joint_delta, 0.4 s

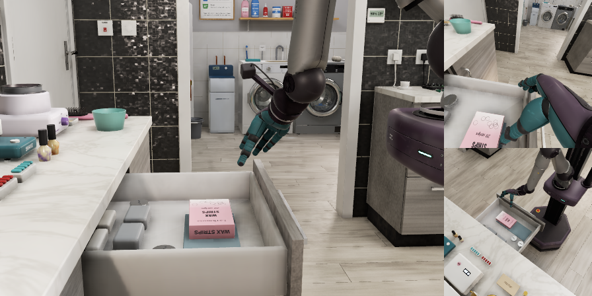R joints 16 37 -17 135 -145 36 -133, 376 -275 146, 49 -12 -86, -17 -98 4, 96, tips 15 -12 123, 21 106 124, 4 106 125, -13 107 122, -28 104 102. Torso joints 651. Camera 478 697 384, -5 -97 -23, -100 5 0

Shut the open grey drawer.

R602505467556446562545500i500500500m500500500r500500500l500500500
